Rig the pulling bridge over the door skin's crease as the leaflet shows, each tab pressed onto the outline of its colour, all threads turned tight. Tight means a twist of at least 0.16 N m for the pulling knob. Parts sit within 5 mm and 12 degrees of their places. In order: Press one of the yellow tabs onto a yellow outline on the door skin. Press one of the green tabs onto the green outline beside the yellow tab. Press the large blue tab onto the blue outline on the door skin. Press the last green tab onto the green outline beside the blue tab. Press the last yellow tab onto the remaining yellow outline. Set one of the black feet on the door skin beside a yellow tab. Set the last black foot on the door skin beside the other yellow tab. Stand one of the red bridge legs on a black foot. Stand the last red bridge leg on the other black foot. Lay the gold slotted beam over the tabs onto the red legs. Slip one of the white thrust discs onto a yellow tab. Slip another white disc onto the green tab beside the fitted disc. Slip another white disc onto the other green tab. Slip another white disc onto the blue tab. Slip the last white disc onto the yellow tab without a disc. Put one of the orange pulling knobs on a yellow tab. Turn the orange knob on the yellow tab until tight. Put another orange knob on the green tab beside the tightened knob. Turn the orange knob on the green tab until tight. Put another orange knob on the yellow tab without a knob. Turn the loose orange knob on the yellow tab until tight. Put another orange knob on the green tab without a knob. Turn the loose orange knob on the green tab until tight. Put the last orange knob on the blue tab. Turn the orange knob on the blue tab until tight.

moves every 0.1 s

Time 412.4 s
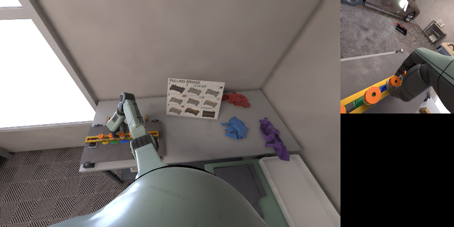C553 R423705368500600500421500438013t519533648i521579650m508552585r486548576e478639313 E510553

R501500500500531500500i502482495m500500496r500500497
R501500499500536500500m500500496r500501497
R501500499501538500500m500500496r500501497
R501500500501538500500
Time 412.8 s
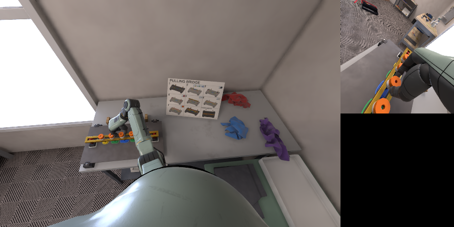C553 R423705368500600500401500486013t518533649i520578650m508552580r486549572e485652298 E510553

R500500500500538500500m500500497r500501497
R500500500500537500500
R501500500501534500500t504520495m500501498r500501497
R500500499501532500500
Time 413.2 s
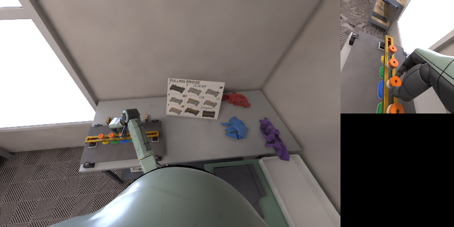C553 R423705369500600499409500541013t519533649i520578650m508552577r486550569e489660284 E510553

R500500499501531500500
R500500499501530500500m500502499r500501499
R500500499501530499500
R500500500500530499500
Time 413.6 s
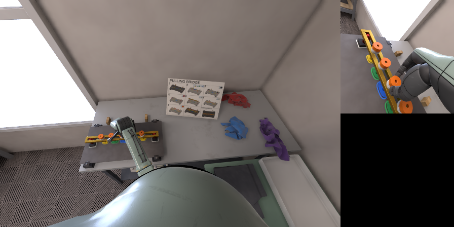C553 R423705368499600500433500574014t519533649i520579650m508554576r486551567e490663275 E510553

R500500499500530500500
R500500499501529499500
R500500499501529499500
R500500500500530499500
